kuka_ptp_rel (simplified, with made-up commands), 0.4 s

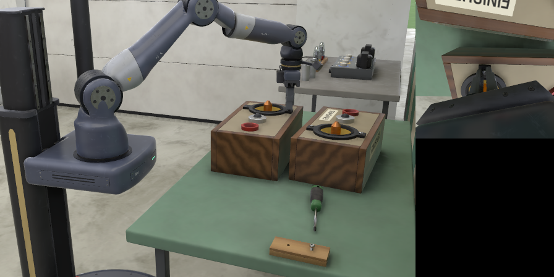R joints -39 58 43 0 78 -153, 541 391 155, 0 0 -100, 21 -98 1, 9. Torso joints 465. Base. Camera 673 -1136 575, -24 91 -33, 97 26 0

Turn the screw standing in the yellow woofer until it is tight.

PTP_REL {A1 0.17, A2 -0.12, A3 0.23, A4 0.37, A5 -0.21, A6 47.70}
GRIP(0.4)
